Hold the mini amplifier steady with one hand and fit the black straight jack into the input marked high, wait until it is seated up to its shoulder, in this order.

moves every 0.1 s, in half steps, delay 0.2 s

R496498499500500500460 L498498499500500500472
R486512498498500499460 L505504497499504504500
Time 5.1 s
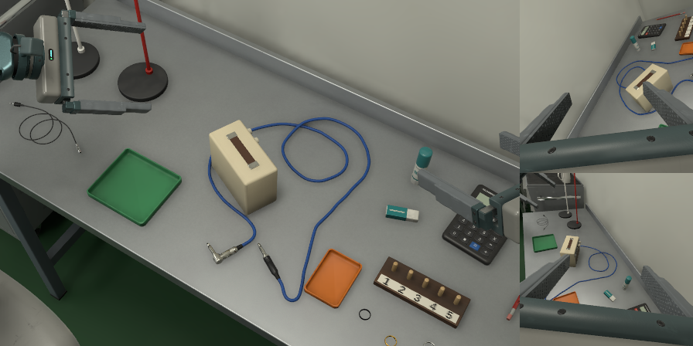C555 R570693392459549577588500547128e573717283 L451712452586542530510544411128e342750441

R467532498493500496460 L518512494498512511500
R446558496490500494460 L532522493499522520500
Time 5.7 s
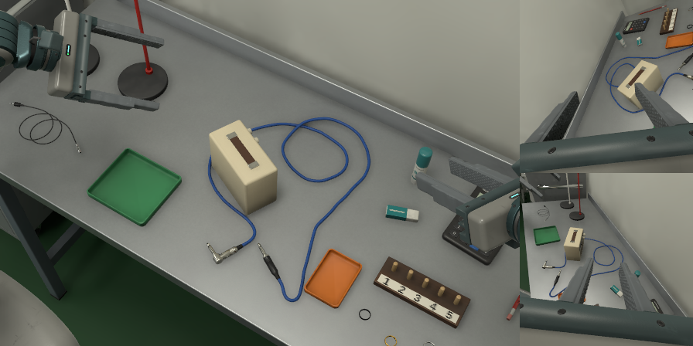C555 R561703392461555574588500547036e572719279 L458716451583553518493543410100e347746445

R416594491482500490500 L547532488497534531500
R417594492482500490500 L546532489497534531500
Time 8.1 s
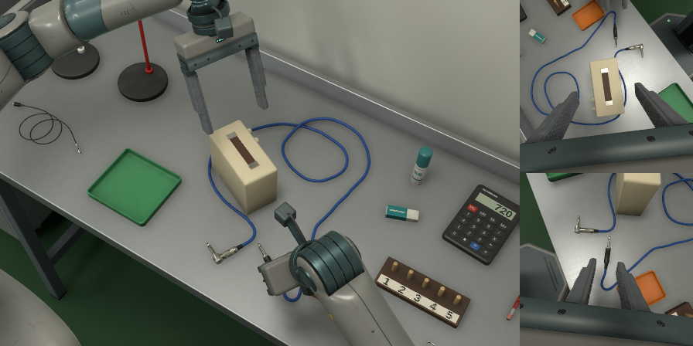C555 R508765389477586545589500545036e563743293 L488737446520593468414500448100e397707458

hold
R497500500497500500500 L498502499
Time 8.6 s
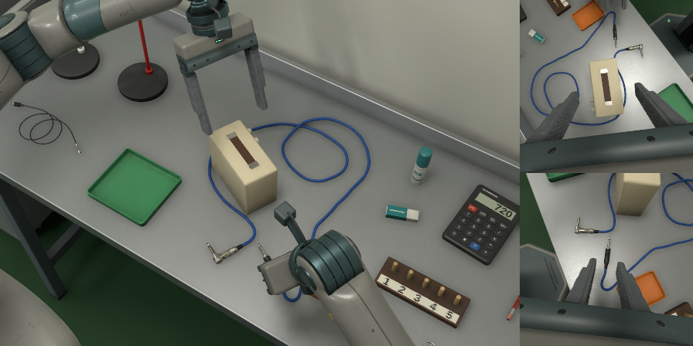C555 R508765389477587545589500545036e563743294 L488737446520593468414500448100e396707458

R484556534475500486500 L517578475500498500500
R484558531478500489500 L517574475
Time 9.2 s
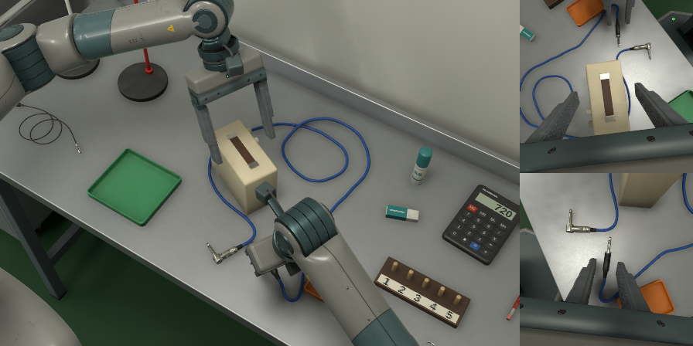C555 R505777396485595528589501545036e558748312 L492754441519593468415500448100e397713457

hold
L498500499
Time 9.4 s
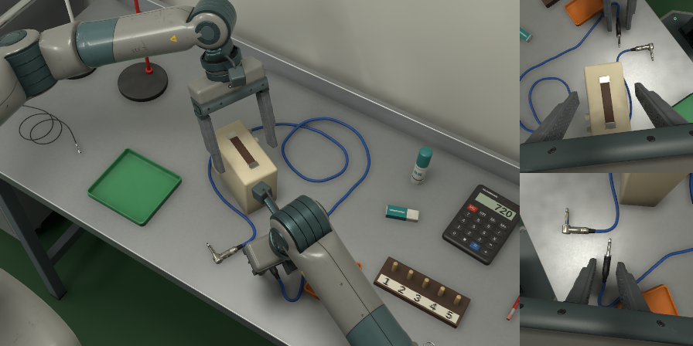C555 R504782397486595527589501546036e556750313 L493758439520593468415500448100e397716456

R498498499
hold
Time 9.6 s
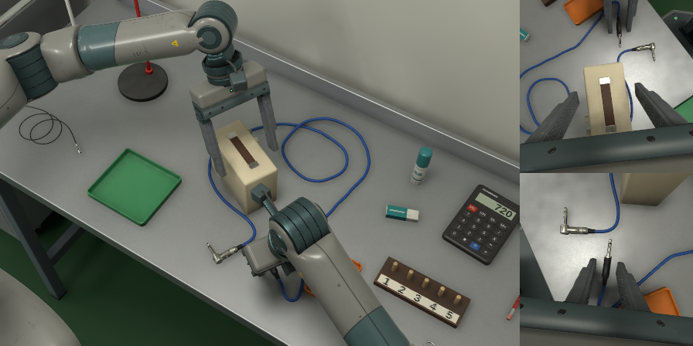C555 R504782397486595527589501546036e556750313 L493759439520593468415500448100e397716456

R498498499500500500464 L497498500500500500460
L498498499500500500460
L498498499500500500460
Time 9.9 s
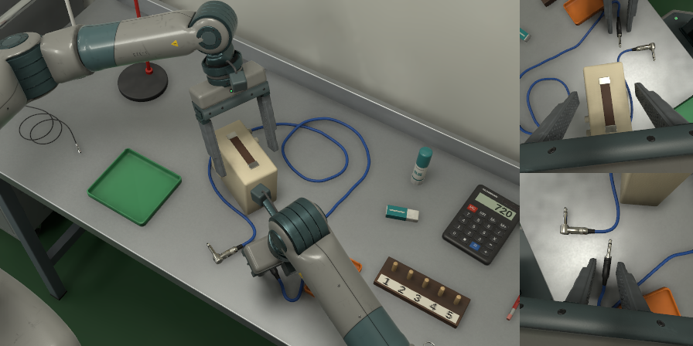C555 R504782397486595527589500545036e556750313 L493759439520593468415500447100e397716456

L498498499500500500460
L498498499500500500490
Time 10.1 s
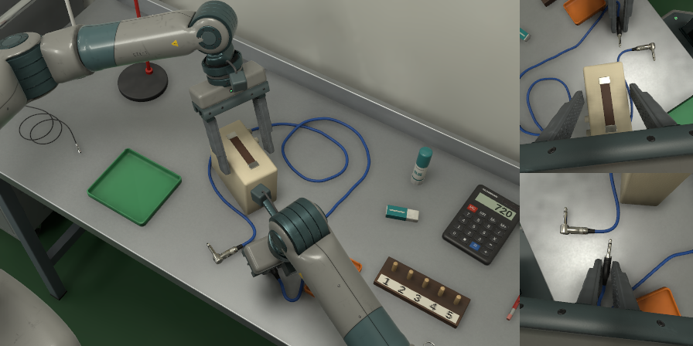C555 R504782397486595527589501546012e556750313 L493759439520593468415500448069e397716456

L498498499500500500490
L498498499500500500490
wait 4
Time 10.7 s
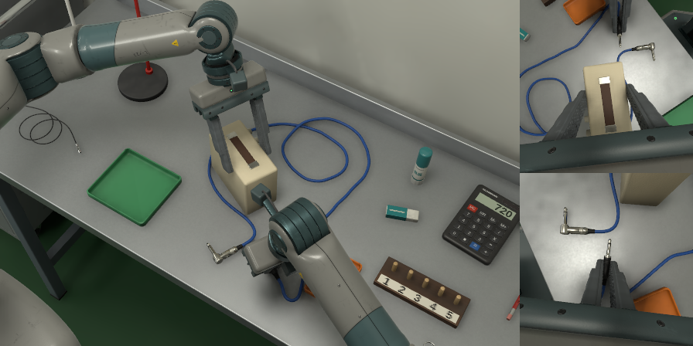C555 R504782397486595527589501546012e556750313 L493759439519593468415500448070e397716456

hold
R498466499501496498500
R500434503501490498500e521458531
R505404512503480497500e534430543
R510400522503470497500e535420548
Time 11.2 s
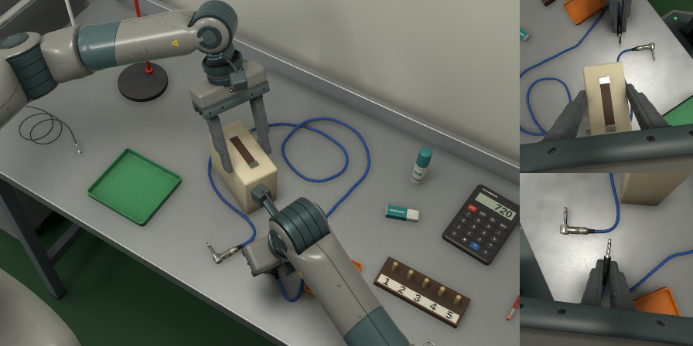C555 R504782397485595527589501546012e556750313 L493759439519593468415500448070e397716456

R517416533503462497500
R521438540505456497500
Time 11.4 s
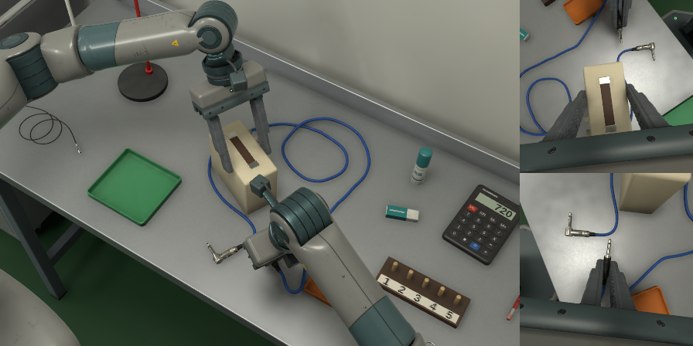C555 R505772399485595527585499552012e561740319 L493759439519593468415500448070e397716456

R522460545505454497500
R523472546508454497500
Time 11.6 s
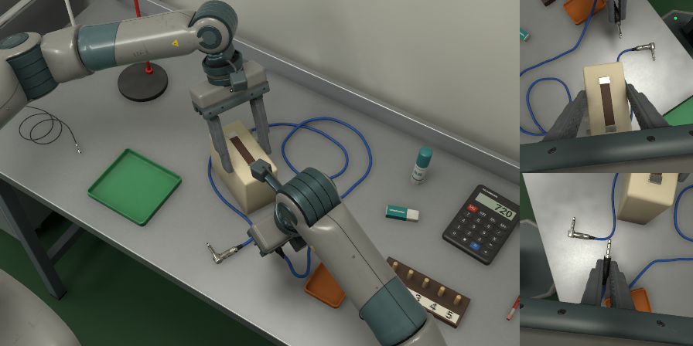C555 R506765401483595526581498559012e562737321 L493759439519593468415500448070e397716456

R525476548508456497500
R528478548508456497500
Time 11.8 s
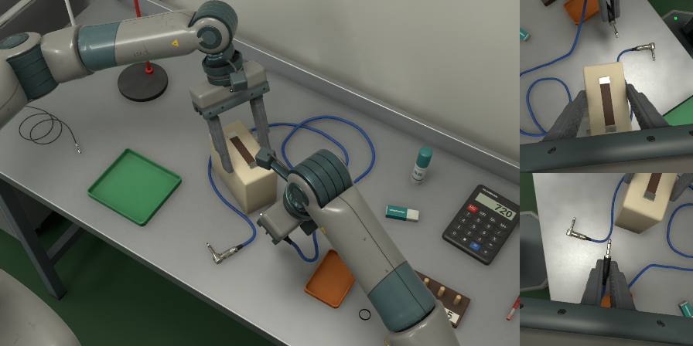C555 R508762404480595525572496570012e563734323 L493759439519593468415500448070e397716456

R526476549508456497500
R525476548508454497500
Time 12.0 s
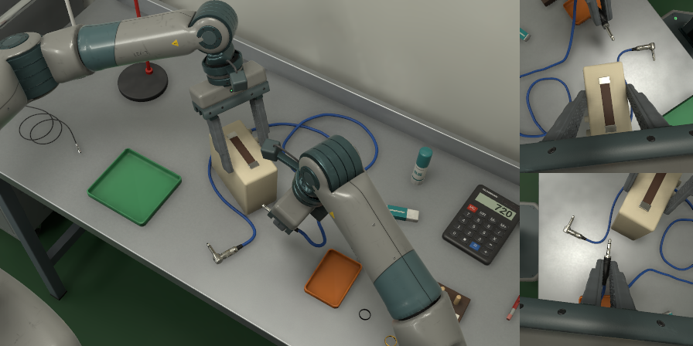C555 R511759410477594524559494581012e563731327 L493759439520593468415500448070e397716456

R523476546507454495500
R526476546507454495500
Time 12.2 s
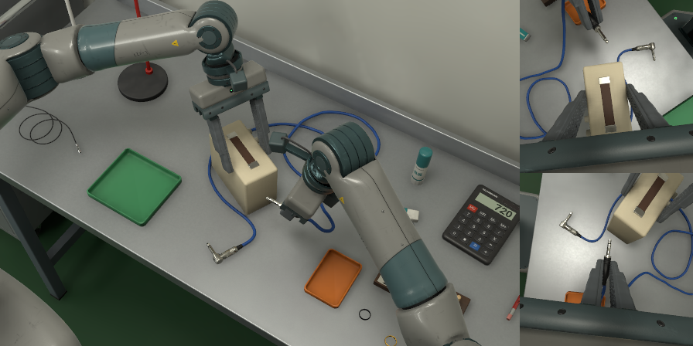C555 R513758413475594523550492586012e563730328 L493759439520593468415500447070e397716456

R526478546507456495500
R526478546508456497500
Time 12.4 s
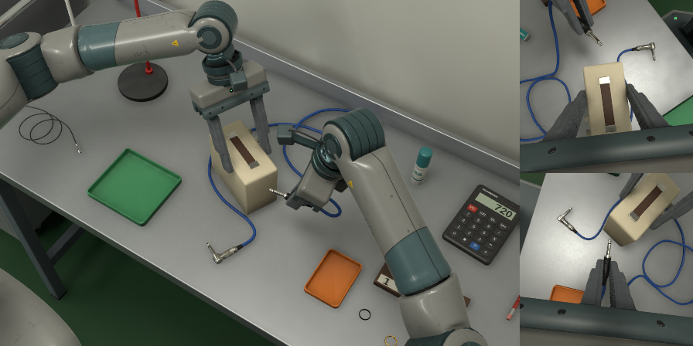C555 R516756418473594521534489593012e562726333 L493759439520593468415500448070e397716456

R523482546508456497500
R521486547508454497500
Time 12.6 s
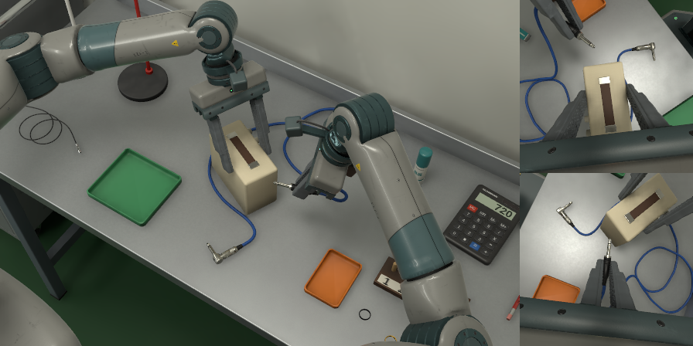C555 R518754421471594519524488596012e562725335 L493759439520593468415500448070e397716456

R515496547507454498500
R511504546507454498500
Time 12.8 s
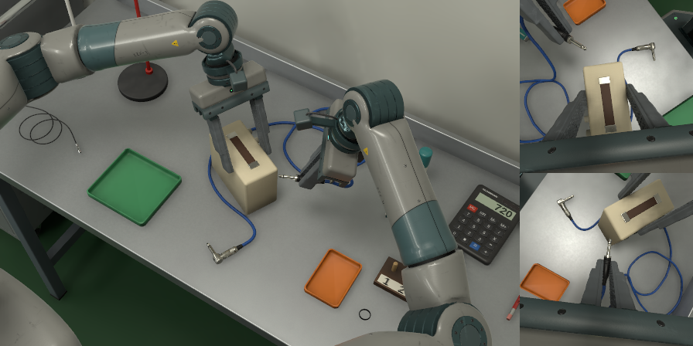C555 R520753425469594517511486598012e561723338 L493759439520593468415500448070e397716456

R508516546507456498500
R502524547508456499500
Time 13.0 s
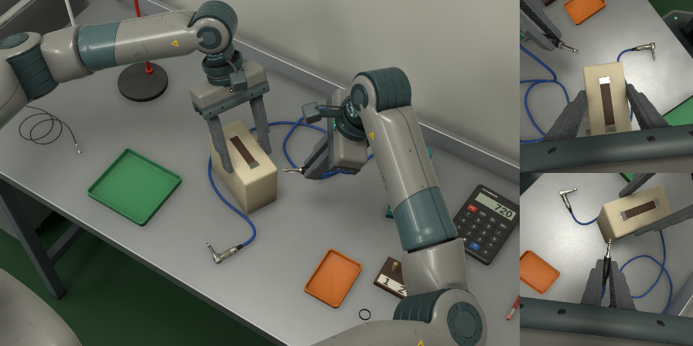C555 R522752431467593514493483598012e559720345 L493759439520593468415500447070e397716456

R499530544508458499500
R496530541507460501500
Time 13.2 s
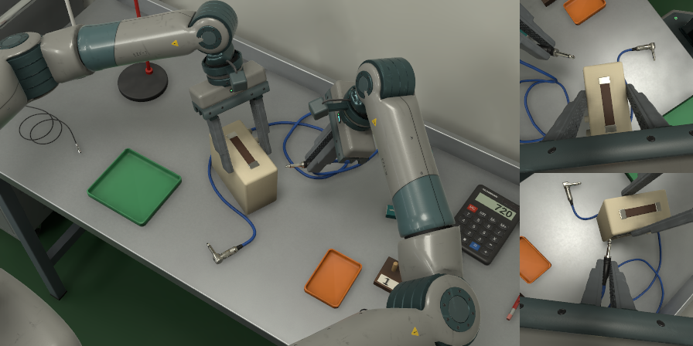C555 R523754435465593511480482596012e556719349 L493759439520593468415500448070e397716456

R490530536507464501500
R484528531506470500500
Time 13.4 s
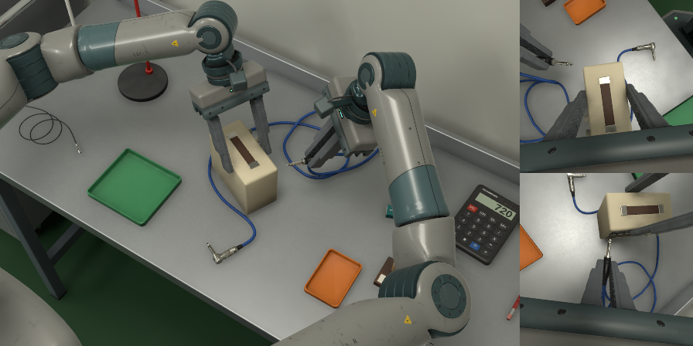C555 R523756438464593509471480593012e555719351 L493759439520593468415500448070e397716456

R476526522506478500500
R473520516503484500500
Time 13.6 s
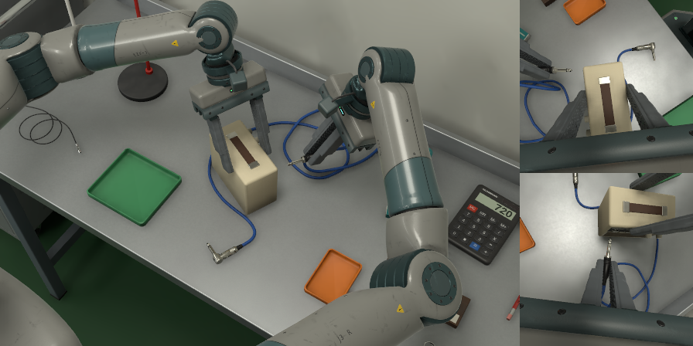C555 R523759442463593506460478589012e552719355 L493759439520593468415500448070e397716456

R479512509
hold
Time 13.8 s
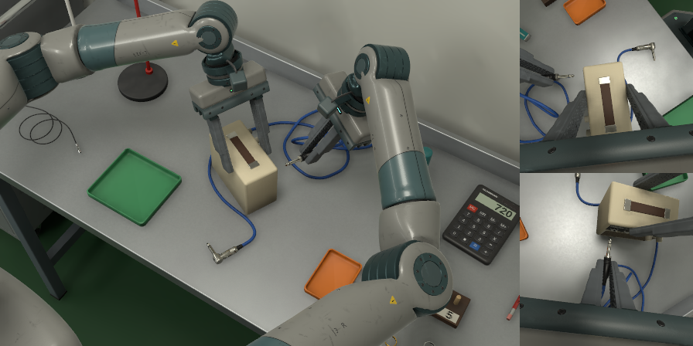C555 R521762444462592504452476585012e549719359 L493759439520593468415500448070e397716456

R496500499
hold
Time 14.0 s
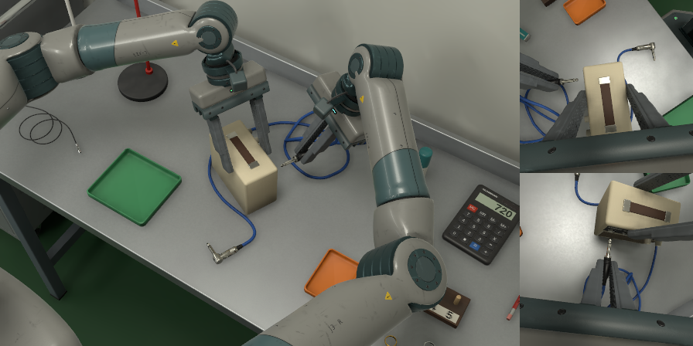C555 R519763445462592503450476583012e548720360 L493759439520593468415500448070e397716456

hold
hold
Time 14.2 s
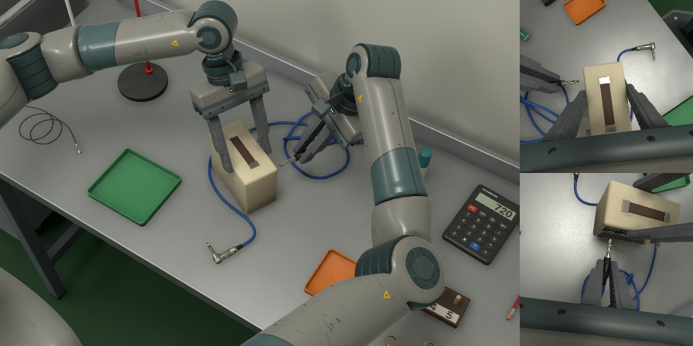C555 R519763445462592504450476583012e548720360 L493759439520593468415500448070e397716456

hold
R497498497
R492498493500498500500
R489498491
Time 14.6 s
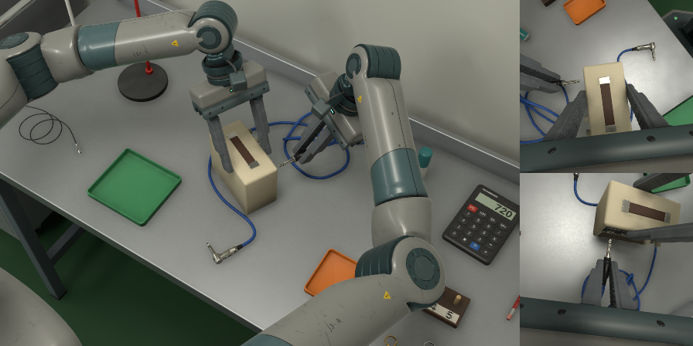C555 R519763445462592504450476583012e548720360 L493759439520593468415500448070e397716456

R488498490
R488498492
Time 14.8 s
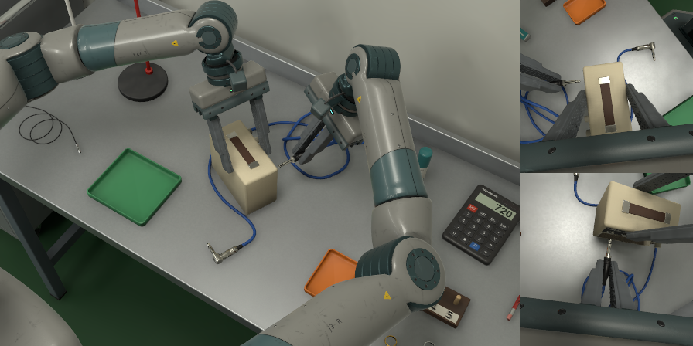C555 R518763445462592503449476583012e548720359 L493759439520593468415500448070e397716456

R488496492
R487496491
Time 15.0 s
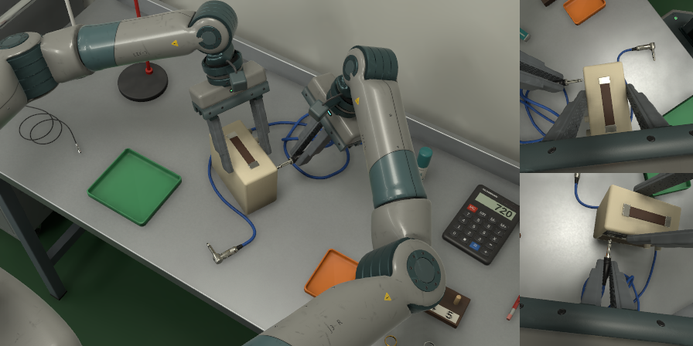C555 R517763444462592503449476583012e548720359 L493759439520593468415500448070e397716456

R487498491 L498496499
R487498491 L500496500501498498500
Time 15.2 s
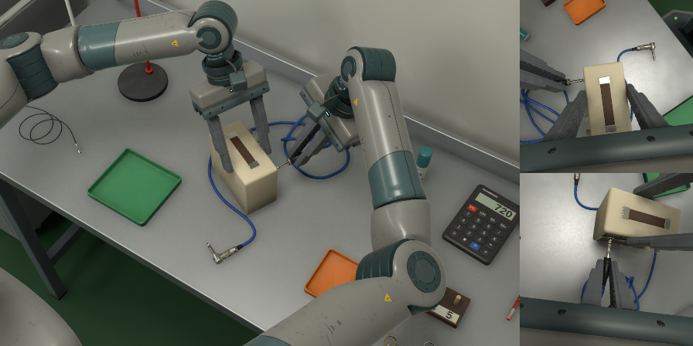C555 R516763444462592503449476583012e549721359 L493759439520593468415500448070e397716456

R485498493499498502500 L502496501
R485498493
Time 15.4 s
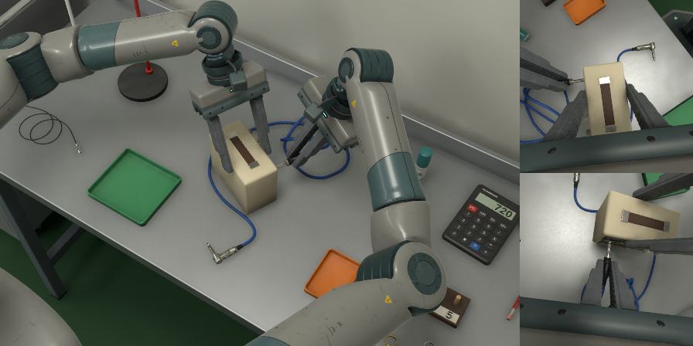C555 R515763443462592503449476583012e549721358 L493759439520593468415500448070e397716456

R487500491499498502500 L502496501503498497500
R484500491 L503496503
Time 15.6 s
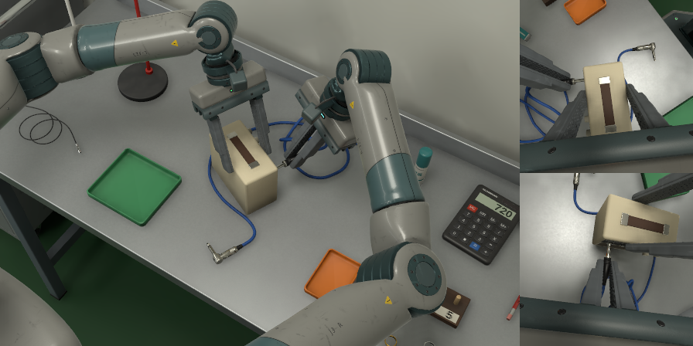C555 R514763442462592503449476583012e549721358 L493759439520593468415500447070e397716456

R482500490
R482500490499498502500 L505494504503496497500
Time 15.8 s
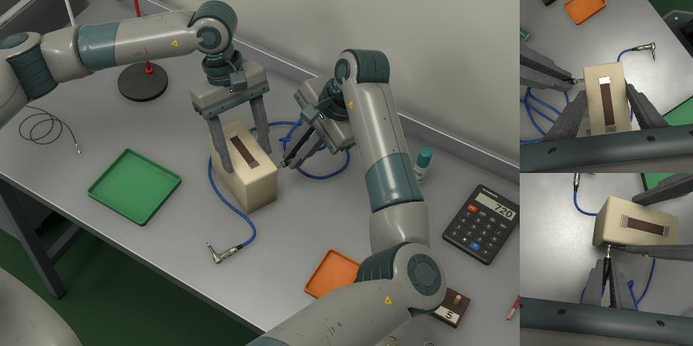C555 R513763442461592503449476583012e549722358 L493759439520593468415500447070e397716456

R482500490497498503500 L505494504504496495500
R481500489 L506494505
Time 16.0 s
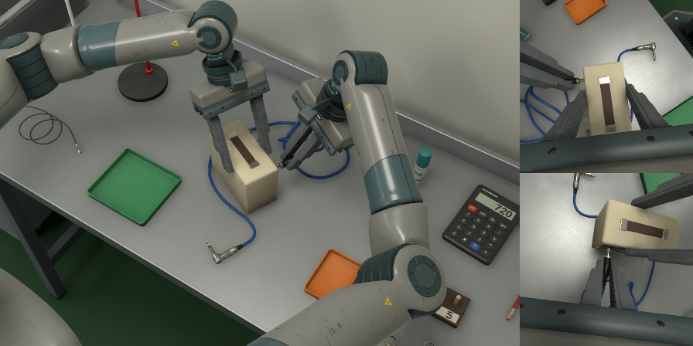C555 R513763442462592503449476583012e549722358 L494759439520593468415500447070e397716456

R478500489 L508494507505494494500
R475500486498496506500
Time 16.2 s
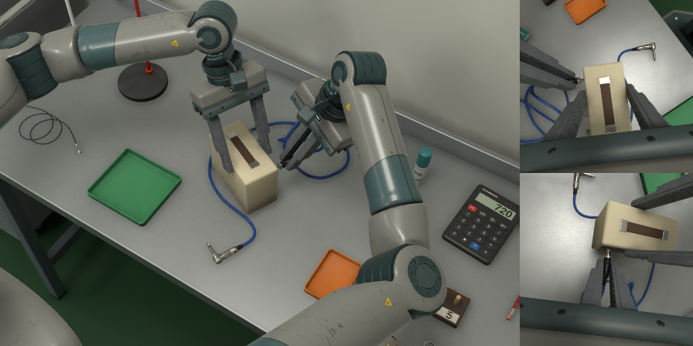C555 R512763441461592503449476583012e549722358 L493759439520593468415500447070e397716456

R475500486e489516504
R475500486
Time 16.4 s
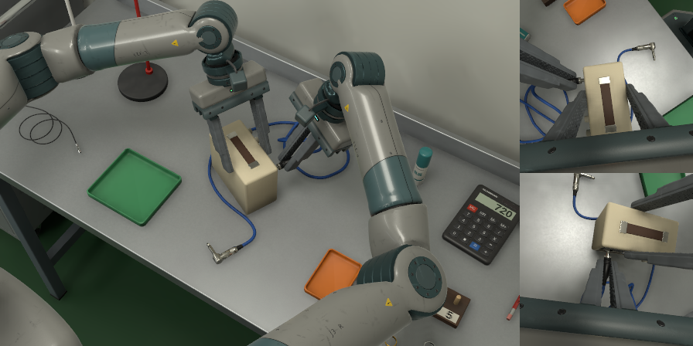C555 R511763441462592503449476583012e549722357 L493759439520593468415500447070e397716456

R473500485 L510492506
R476500488
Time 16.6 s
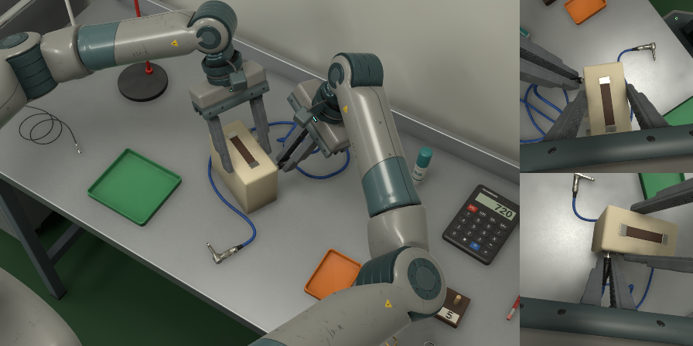C555 R510763440461592503449476582012e549724357 L493759439520593468415500447070e397716456

hold
R479500490
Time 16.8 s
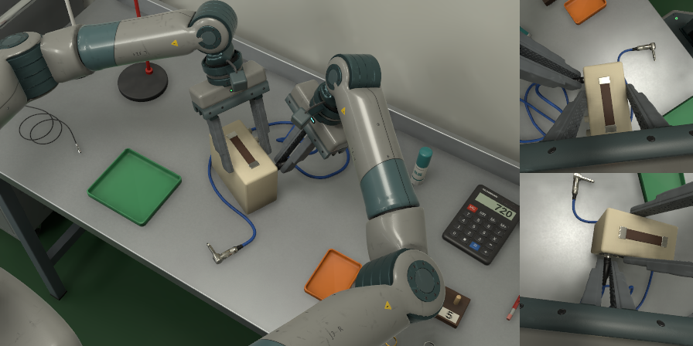C555 R510763440461592503449476583012e549724357 L493759439520593468415500447070e397716456

hold
hold
R484500491 L509494505
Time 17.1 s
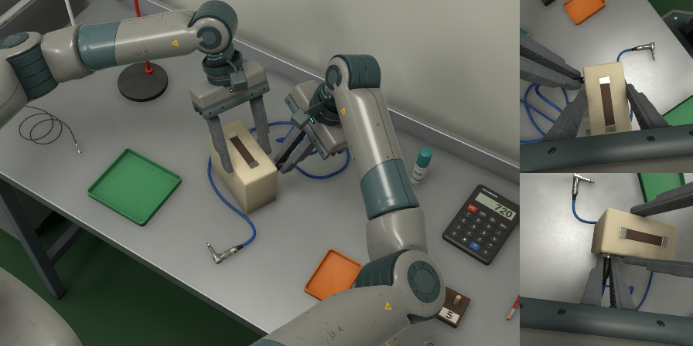C555 R510763440461592503449476583012e549724357 L493759439519593468415500448070e397716456

R485500493497498503500 L507494504504494495500
R490500494499498502500 L506496505504496495500
R491500495 L505496504503498497500
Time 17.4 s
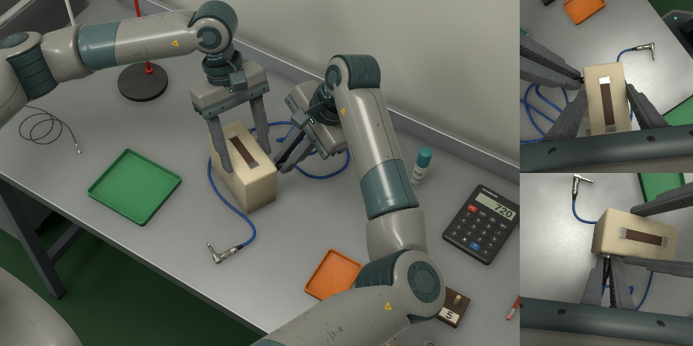C555 R510763440461592503449476583012e549724357 L493759439519593468415500447070e397716456

R495498496500500500500 L502496501501498498500
R497498497 L500496500
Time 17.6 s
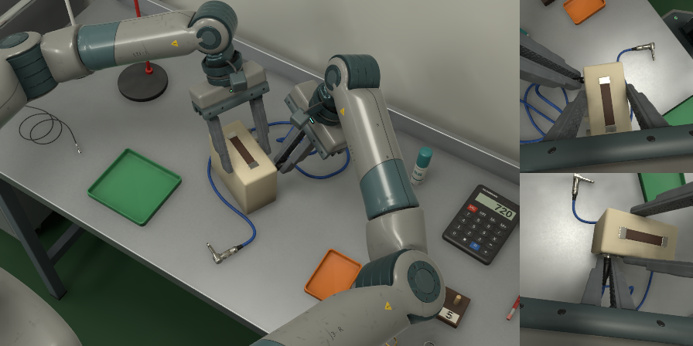C555 R510763440462592503449476583012e549724357 L493759439519593468415500448070e397716456

R501498498501500498500 L498498499500500500500
R503498500 L497498497
hold
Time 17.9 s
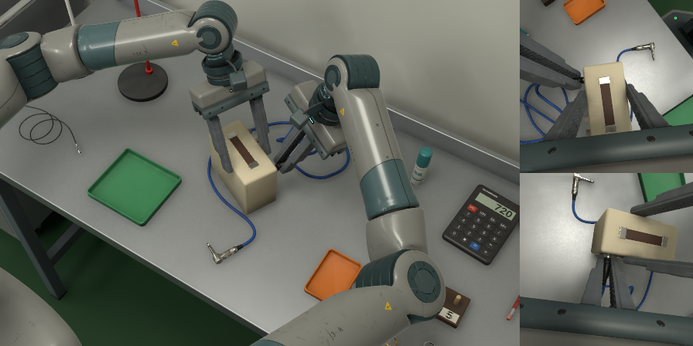C555 R510763440462592503449476583012e549724357 L493759439520593468415500447070e397716456

R501498498 L498498499
hold
hold
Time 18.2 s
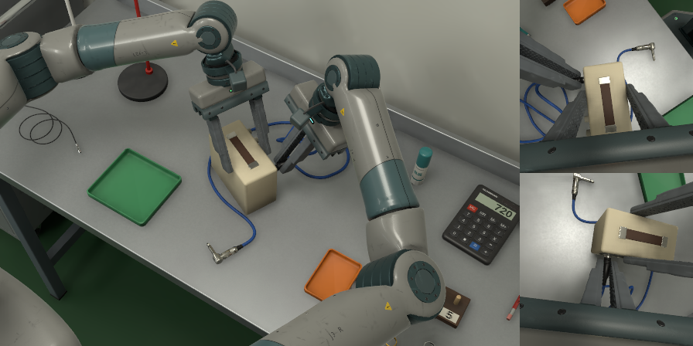C555 R510763440462592503449476583012e549724357 L493759439520593468415500447070e397716456

hold
R500498497500500500514 L498498499500500500514
R500498497500500500511 L498498499500500500512
hold
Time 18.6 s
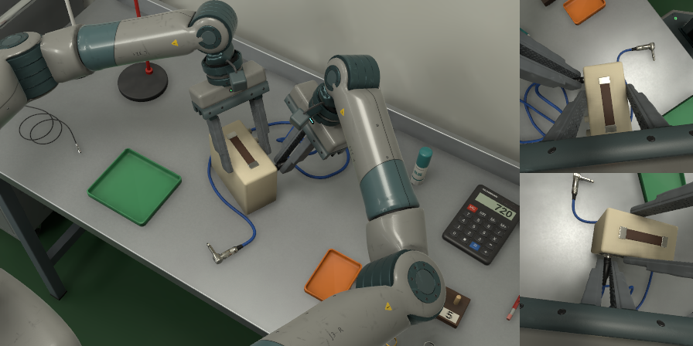C555 R510763440462592503449476583012e549724357 L493759439520593468415500448070e397716456

R498498499
hold
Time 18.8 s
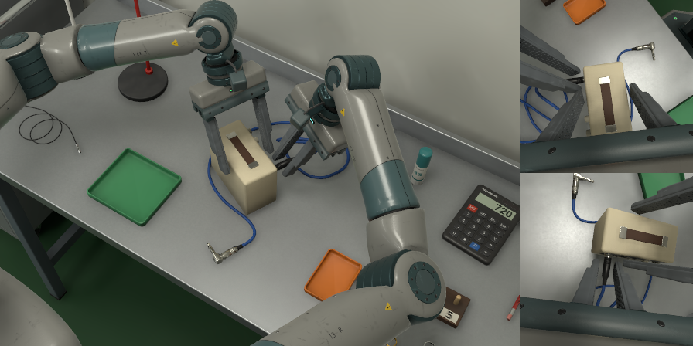C555 R510763440462592503449476583023e549724356 L493759439520593468415500447082e397716456

hold
R498494499 L498494499
R504482498 L495480503
R513464498 L492462509
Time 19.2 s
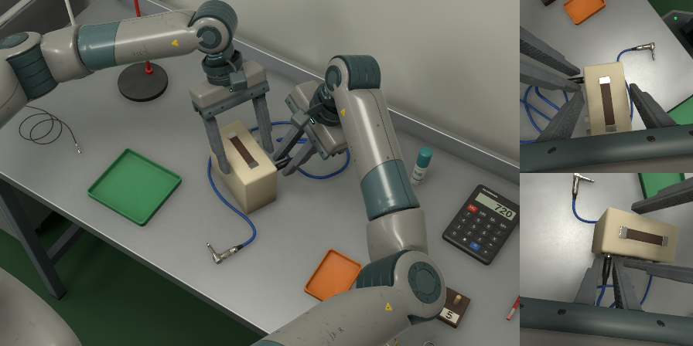C555 R510763440462592503449476583023e549724356 L493759439519593468415500448082e397716456

R524440497e516452503 L487440518
R530424496e520434504 L483424523
